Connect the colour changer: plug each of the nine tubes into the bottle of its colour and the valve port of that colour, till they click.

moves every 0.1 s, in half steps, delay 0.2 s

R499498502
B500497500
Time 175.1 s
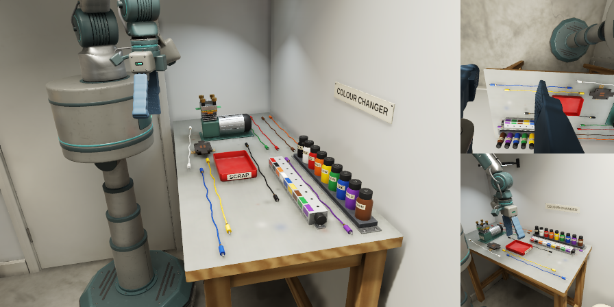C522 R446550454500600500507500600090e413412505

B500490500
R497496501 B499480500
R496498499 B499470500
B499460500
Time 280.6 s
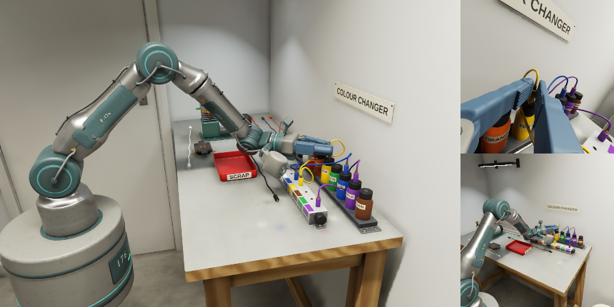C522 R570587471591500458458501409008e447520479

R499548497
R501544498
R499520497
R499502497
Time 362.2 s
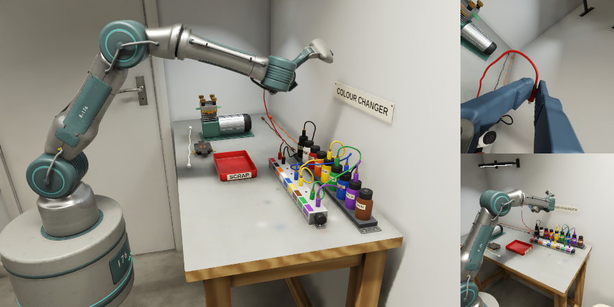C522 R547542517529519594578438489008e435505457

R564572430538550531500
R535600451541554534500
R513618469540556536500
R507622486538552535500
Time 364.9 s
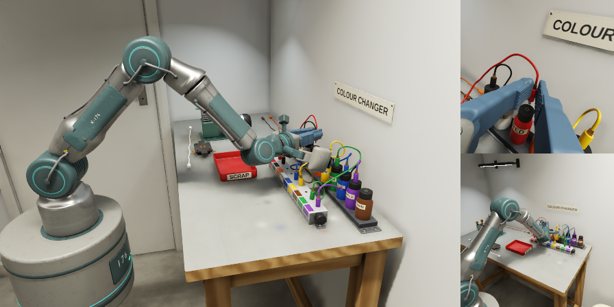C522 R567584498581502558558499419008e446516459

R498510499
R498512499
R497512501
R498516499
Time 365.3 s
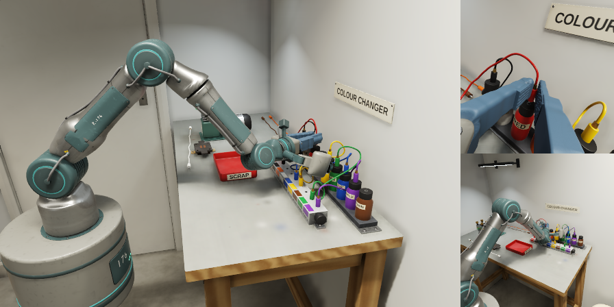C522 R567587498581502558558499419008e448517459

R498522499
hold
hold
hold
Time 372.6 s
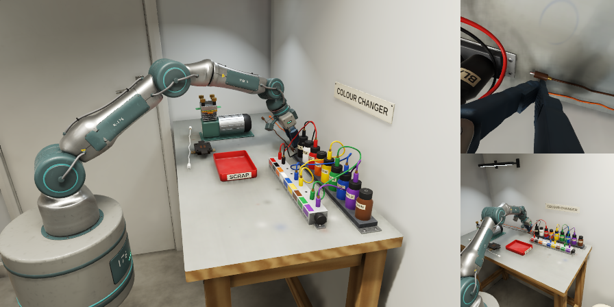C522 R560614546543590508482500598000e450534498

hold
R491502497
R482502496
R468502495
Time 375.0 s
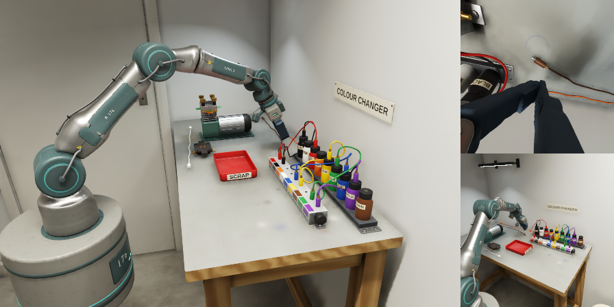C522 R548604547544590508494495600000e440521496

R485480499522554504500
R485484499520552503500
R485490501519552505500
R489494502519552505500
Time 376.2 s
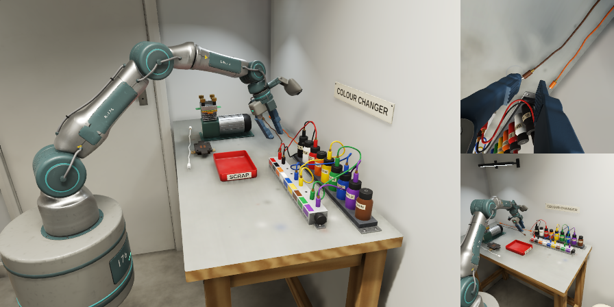C522 R542601548540592498586464536030e438521499

R501518496515552499500
R503520497513548498500
R504516495511536500510
R503512497506522500516
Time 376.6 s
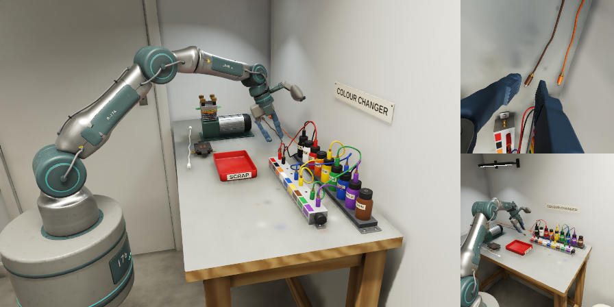C522 R543605548538592494592462497030e440524501

R501506496
hold
hold
hold
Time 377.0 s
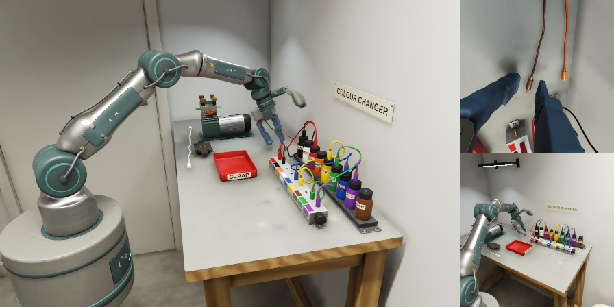C522 R544609548537593492590463478034e442527502

hold
hold
R498496499500502500500
hold
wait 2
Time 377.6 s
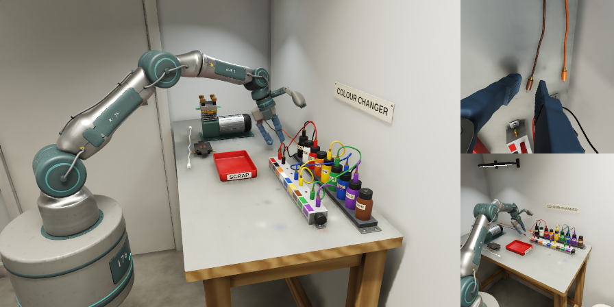C522 R544608548536593491590463478030e442527502

R501512498501498498481
R504526499501496498500
R507534498
R507528498
R503522497500500500500
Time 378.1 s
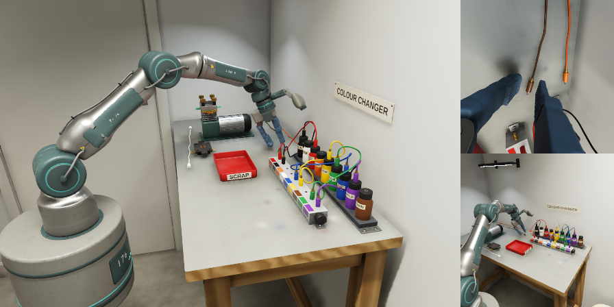C522 R544611548537593492590462479029e443528503

R501514498
R499510497
R499510497500500500489
R497508497
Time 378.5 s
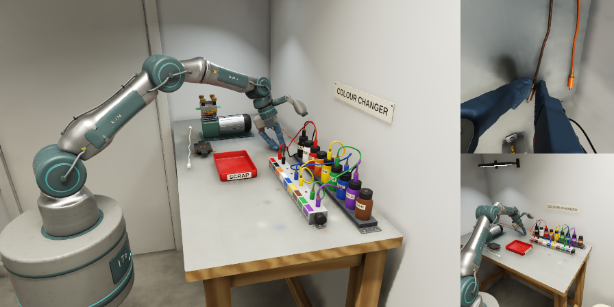C522 R546617548537593492590462480011e444531503

R498510499
hold
hold
hold
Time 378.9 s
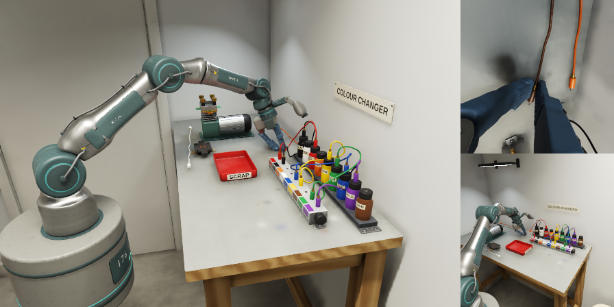C522 R546618548537592492590462480008e445531504

R495482496
R491450495502500501500
R482404491510502497500
R470376489518504492500
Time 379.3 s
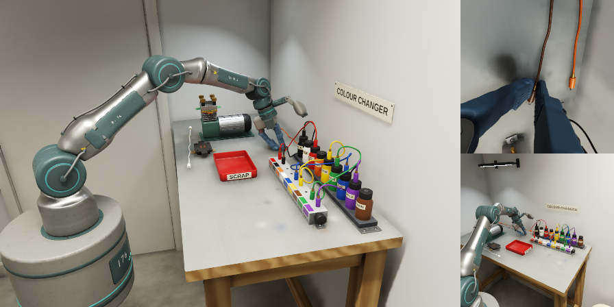C522 R545614548537593492590462480008e444530503

R463366484525504490500
R459368483527504491500
R456372482527506491500
R452374478525506490500
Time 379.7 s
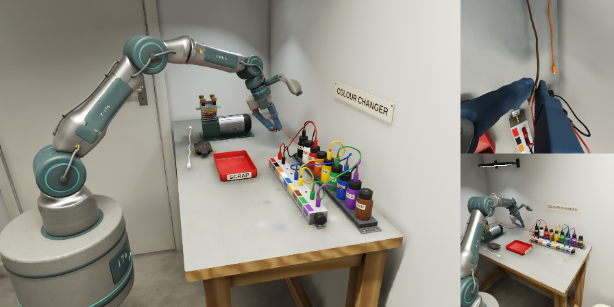C522 R539589545543590505587460471008e431511493

R450380463525504490500
R450388444524504492500
R451402423522504493500
R454414411520504492500
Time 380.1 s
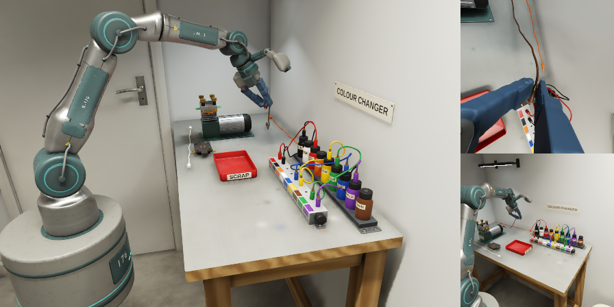C522 R530567540550585518583460462008e419500483

R456426399520504492500
R459436391520504492500
R461446384518504492500
R463454380517504494500
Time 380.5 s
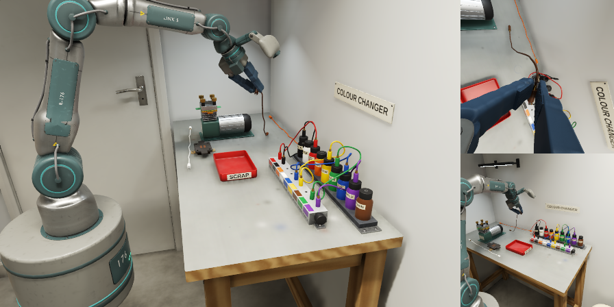C522 R521550521555578529580461453008e400489468

R463458378517504494500
R466462377517504494500
R469468376517504494500
R469472374515504493500
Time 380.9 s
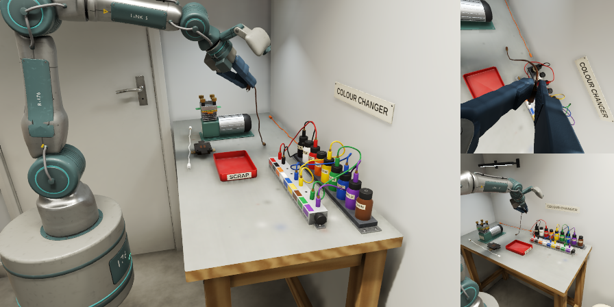C522 R513541497560571537576464447008e383486458

R470474372515504493500
R472476373515504493500
R474482372517504494500
R476486372517504494500
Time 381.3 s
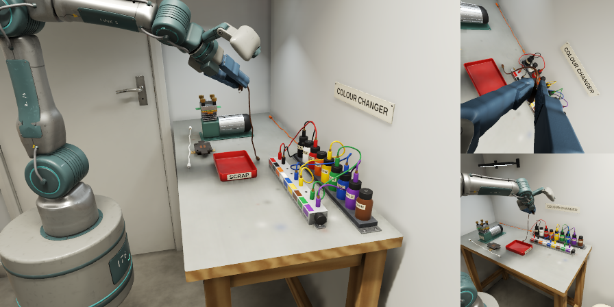C522 R506535470565562544573466440008e372485456

R481490370517504494500
R486496369517504494500
R498510372517502494500
R511526381517502494500
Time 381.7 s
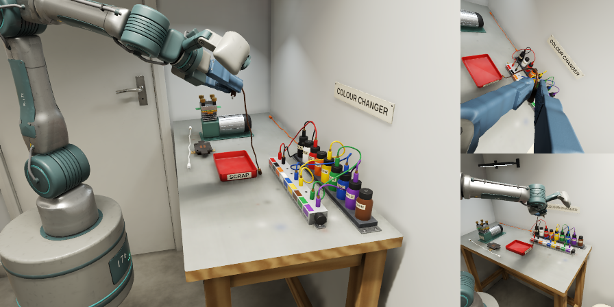C522 R502533444569553549569470434008e373485456

R537552411517504494500
R559570449519504494500
R573584497520504492500
R579588533521506490500
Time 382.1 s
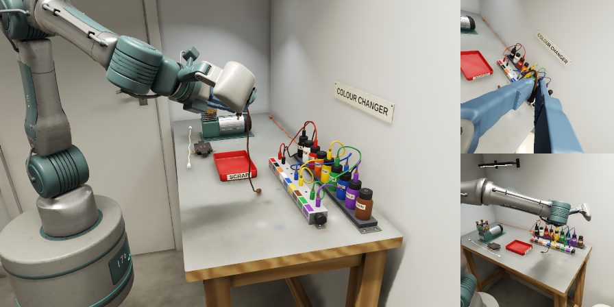C522 R508542421573541555567477429008e390488443

R577586558521506490500
R576584566522506491500
R576584566525504490500
R576586566527504491500
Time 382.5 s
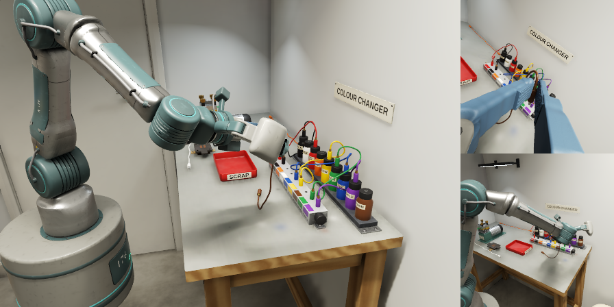C522 R523558428577529557563482424008e402491437

R574588565528506489500
R570588566528506489500
R564592559522504491500
R554590550515502495500
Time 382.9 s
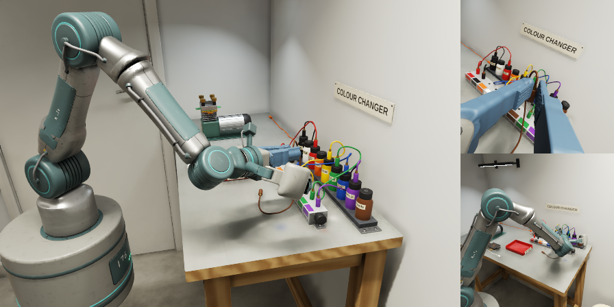C522 R541579442581510558559494419008e428504432

R538572537
R519550524
R507522511
R500506506
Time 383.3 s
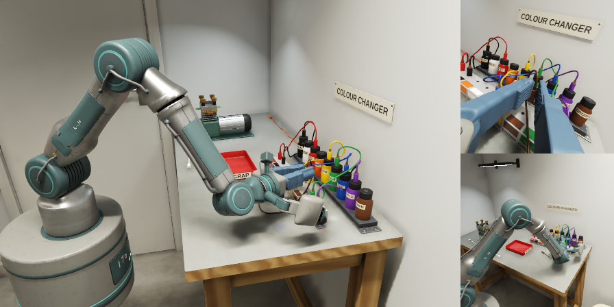C522 R549593449582504558558498418008e441514432

R499498504500500500500
hold
hold
hold
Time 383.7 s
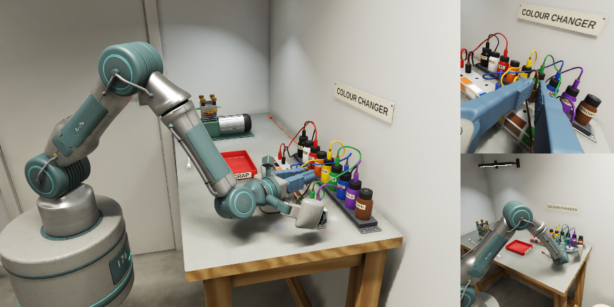C522 R550595449582504558558498418008e443516432

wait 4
R498498506
hold
hold
hold
R497510503
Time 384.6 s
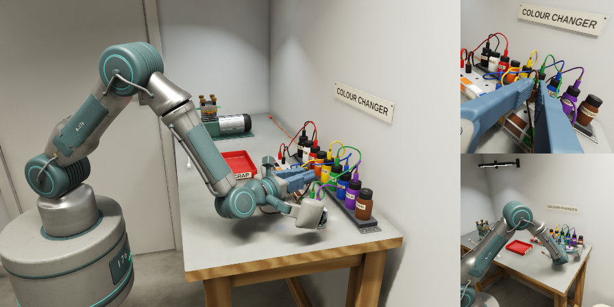C522 R550595450582504558558498418008e443516432

R495520507
R497522508
R499512504
R497508501
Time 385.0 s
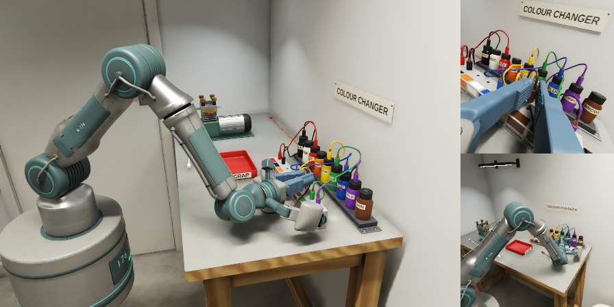C522 R550599451582504558558498418008e445518432

R497510501
R497512501
R497512501
R499518502
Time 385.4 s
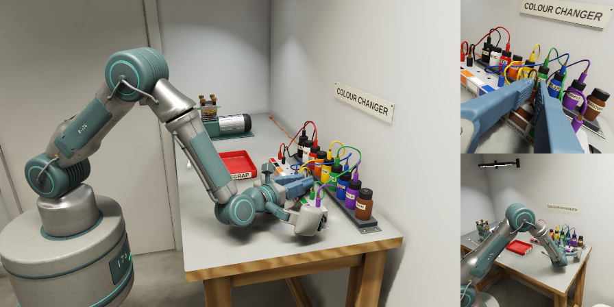C522 R549601451582504558558498418008e446519432

R499522502
R499522504
hold
hold
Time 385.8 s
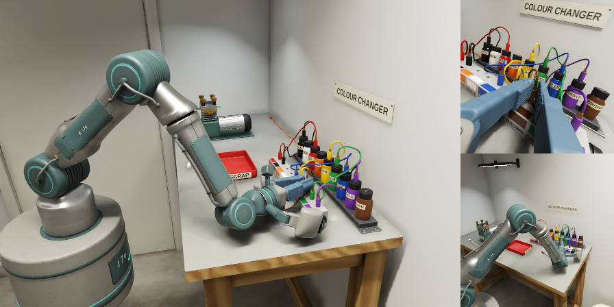C522 R550601450582503558558497418008e447521431

R497526503
R497532501
R499540502
R499546502
hold
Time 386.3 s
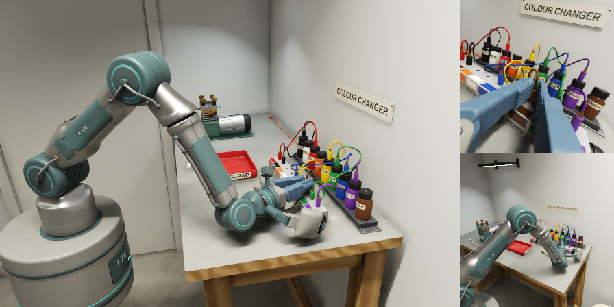C522 R549602450582502558558497419008e448522431

R501536504
R501520504
R499504504
R499496504
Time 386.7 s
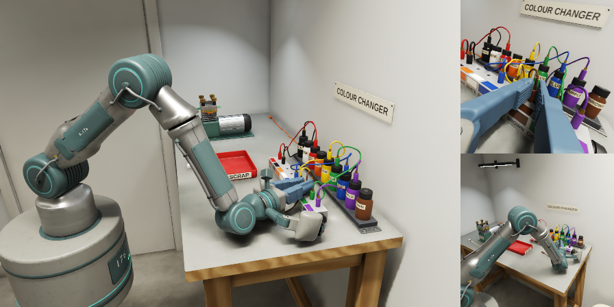C522 R549603450582501558558497419008e449523430

R499492504
hold
hold
R496496501
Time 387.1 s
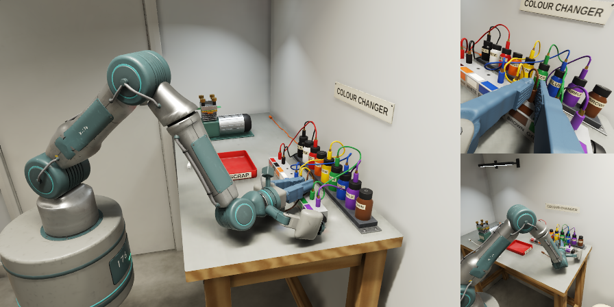C522 R550603450582504558558498418008e447521431

hold
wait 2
R497496503500500500510
R497496503500500500507
hold
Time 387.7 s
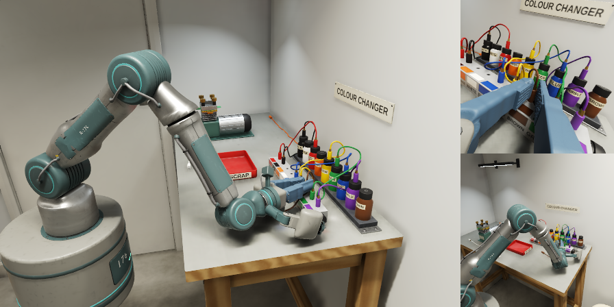C522 R550603450582504558558498418008e447521431

hold
hold
R497498501
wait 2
R479492488493500508500
R463486474484498514515
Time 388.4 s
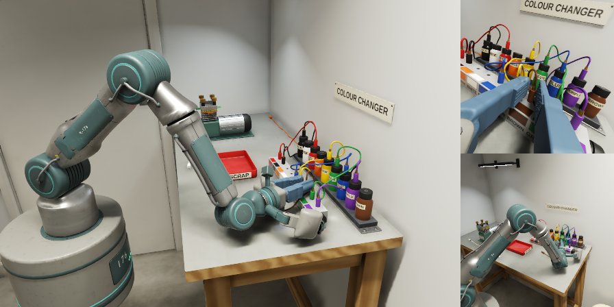C522 R549602450582504558558498418015e447521431

R453476472470488500500
R457478482457474482500
R465482496446460468500
R468486505438450458500
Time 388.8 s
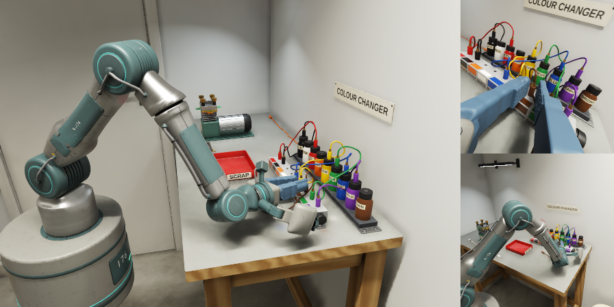C522 R543600446580514559560491421015e440515430

R469490514438446454500
R469490516441444453500
R469492521443442452500
R470496523445438452500
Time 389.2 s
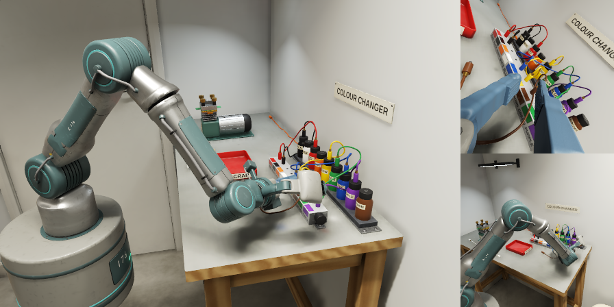C522 R537598446562523575572446457030e437513426

R471500528449436454500
R471502528451434454500
R469502527452432455500
R471504528454430458500
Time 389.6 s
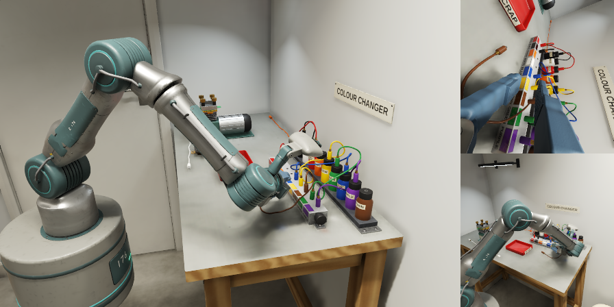C522 R531597451537539584554417514030e438514428

R471506526457428461500
R473510526459424462500
R474512525462422465500
R475512523465420468500
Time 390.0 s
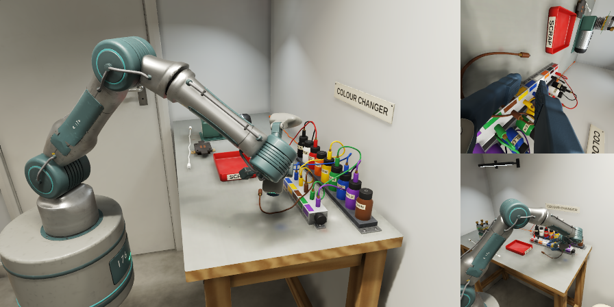C522 R525598456510560579509420559030e440514433

R474514518465418472500
R475516516466416477500
R478518513466414481500
R480518508469412487500
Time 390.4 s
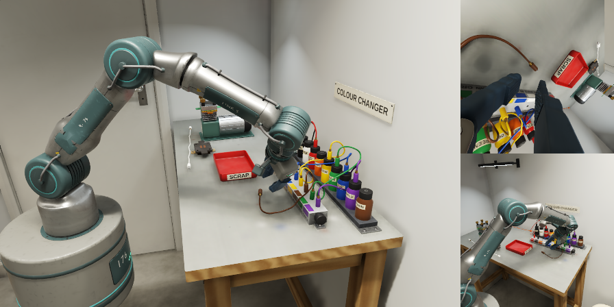C522 R521601460486579559454442567030e443514441

R482518504471414492500
R483518500474420497500
R485518499480442501500
R490514498489466502500
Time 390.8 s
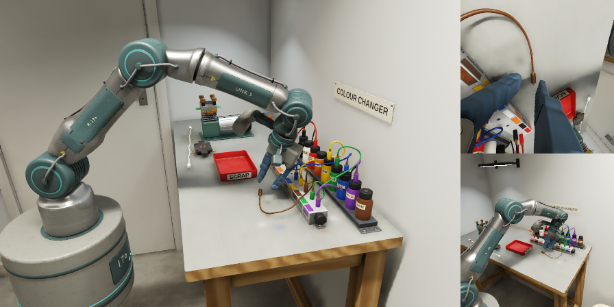C522 R516606462468592521412462530030e447517455

R494506498493484502500
R496500499
R498498499500500500500
hold
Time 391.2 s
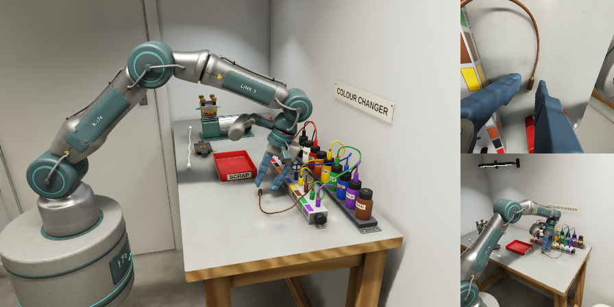C522 R515609462463593505408463512030e448518458

hold
hold
hold
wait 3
R496498499
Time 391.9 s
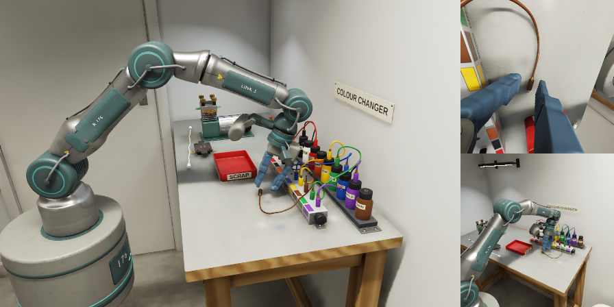C522 R515609462463593505408463512030e449518458

hold
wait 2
R494510498500498500481
R491522497500496500500
R489530496
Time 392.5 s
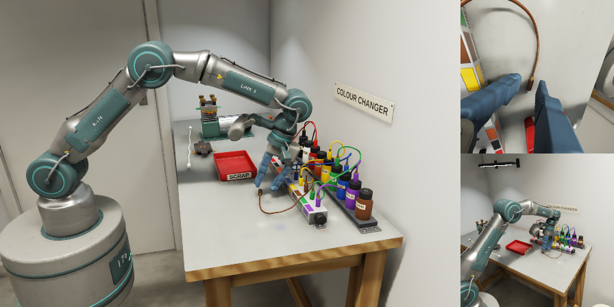C522 R515609462463593505408463512030e448518458

R490528498
R492524499
R496518501
R497512501
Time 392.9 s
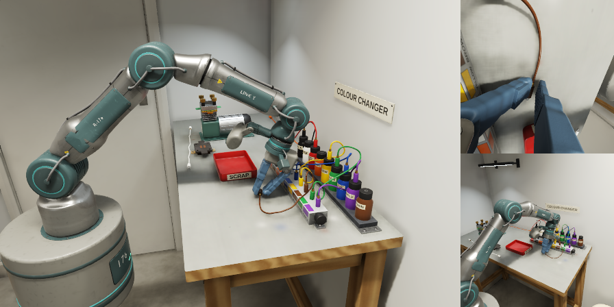C522 R513615461463593504408463510011e449518458

R498510499500500500489
R498508499
R498508499
hold
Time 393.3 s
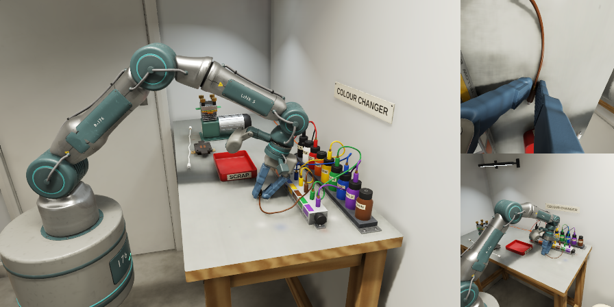C522 R513618461463593504408463510010e450519458

hold
hold
R499488497500496494500
R501464496497490486500
R506438494489474471500
